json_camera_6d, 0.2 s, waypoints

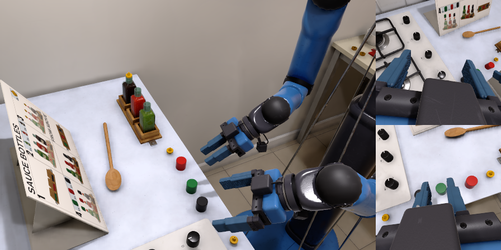R 57 86 984, -79 56 24, -28 -68 67, 30. L 74 161 717, -85 25 47, 20 -67 72, 94. Base. Camera 876, 8 -72 -69
{"right": {"position": [0.057, 0.086, 0.984], "rotation": [-0.541, -0.467, -0.700, -0.280, -0.684, 0.673], "gripper": 0.030}, "left": {"position": [0.074, 0.161, 0.717], "rotation": [-0.488, -0.704, -0.516, 0.200, -0.665, 0.719], "gripper": 0.094}, "base": [0.000, 0.000, 0.000]}

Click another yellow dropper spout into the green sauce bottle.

{"right": {"position": [0.087, 0.132, 0.964], "rotation": [-0.533, -0.441, -0.722, -0.339, -0.670, 0.660], "gripper": 0.030}, "left": {"position": [0.074, 0.161, 0.717], "rotation": [-0.489, -0.704, -0.516, 0.200, -0.666, 0.719], "gripper": 0.094}, "base": [0.000, 0.000, 0.000]}
